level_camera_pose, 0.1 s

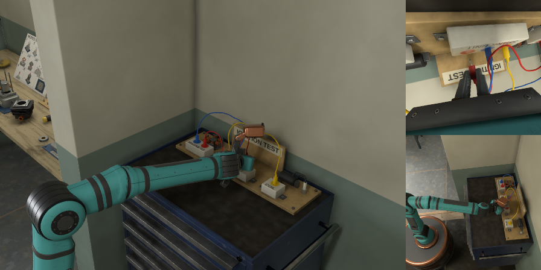R 169 893 1367, 39 40 83, -91 0 42, 13. Camera 991, 1 50 86, 100 -1 0
R542723592539540583409500542013

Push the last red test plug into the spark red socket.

R542727591539537584409500542000
